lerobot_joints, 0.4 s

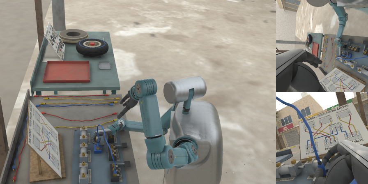R joints 30 18 -20 90 81 -41 7, 568 -53 897, 2 91 -41, 96 9 25, 1, tips 21 35 105, 20 58 107, 6 45 62. L joints 149 54 -70 83 125 -102 -49, 385 277 1393, 58 5 -81, 0 100 6, 96, tips 15 12 123, 21 -106 124, 4 -106 125. Torso joints 264. Base. Camera 224 1452 2153, 7 -87 -49, -99 -12 7
{"right_j1.pos": 29.6, "right_j2.pos": 18.3, "right_j3.pos": -19.6, "right_j4.pos": 89.8, "right_j5.pos": 80.8, "right_j6.pos": -40.6, "right_j7.pos": 6.8, "right_grip.pos": 1, "right_thumb_x.pos": 21.3, "right_thumb_y.pos": 35.3, "right_thumb_z.pos": 105.3, "right_index_x.pos": 19.7, "right_index_y.pos": 57.8, "right_index_z.pos": 106.6, "right_middle_x.pos": 6.4, "right_middle_y.pos": 44.9, "right_middle_z.pos": 62.1, "left_j1.pos": 148.9, "left_j2.pos": 54.3, "left_j3.pos": -70.0, "left_j4.pos": 83.1, "left_j5.pos": 125.1, "left_j6.pos": -101.8, "left_j7.pos": -48.9, "left_grip.pos": 100, "left_thumb_x.pos": 15.2, "left_thumb_y.pos": 12.0, "left_thumb_z.pos": 123.1, "left_index_x.pos": 21.2, "left_index_y.pos": -105.7, "left_index_z.pos": 124.2, "left_middle_x.pos": 4.1, "left_middle_y.pos": -106.3, "left_middle_z.pos": 125.3, "t1.pos": 263.8, "forward.pos": 0.0, "left.pos": 0.0, "turn_left.pos": 0.0}

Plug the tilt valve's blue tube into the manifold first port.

{"right_j1.pos": 29.1, "right_j2.pos": 18.4, "right_j3.pos": -19.5, "right_j4.pos": 90.4, "right_j5.pos": 81.0, "right_j6.pos": -40.3, "right_j7.pos": 6.6, "right_grip.pos": 0, "right_thumb_x.pos": 19.6, "right_thumb_y.pos": 50.1, "right_thumb_z.pos": 97.1, "right_index_x.pos": 21.3, "right_index_y.pos": 43.1, "right_index_z.pos": 98.0, "right_middle_x.pos": 6.4, "right_middle_y.pos": 44.7, "right_middle_z.pos": 62.8, "left_j1.pos": 149.1, "left_j2.pos": 54.2, "left_j3.pos": -69.9, "left_j4.pos": 82.9, "left_j5.pos": 125.2, "left_j6.pos": -101.9, "left_j7.pos": -48.9, "left_grip.pos": 100, "left_thumb_x.pos": 15.2, "left_thumb_y.pos": 12.0, "left_thumb_z.pos": 123.1, "left_index_x.pos": 21.2, "left_index_y.pos": -105.7, "left_index_z.pos": 124.2, "left_middle_x.pos": 4.1, "left_middle_y.pos": -106.3, "left_middle_z.pos": 125.3, "t1.pos": 263.0, "forward.pos": 0.1, "left.pos": 0.0, "turn_left.pos": 0.0}
